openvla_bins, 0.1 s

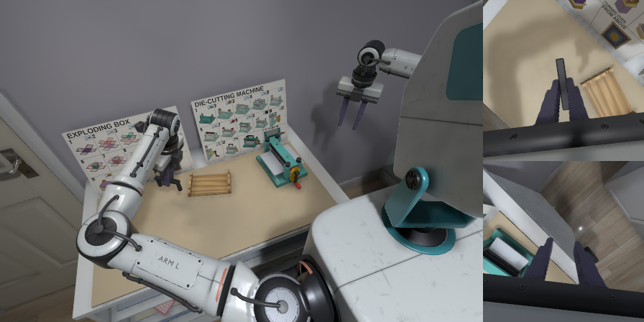R 391 -136 904, 5 68 73, 86 34 -38, 40. L -245 63 818, -19 62 76, 31 -70 65, 14. Base. Camera 784, -6 -69 -73

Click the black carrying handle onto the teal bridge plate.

128 128 128 128 128 128 80 145 119 130 129 134 134 0 128 128 128
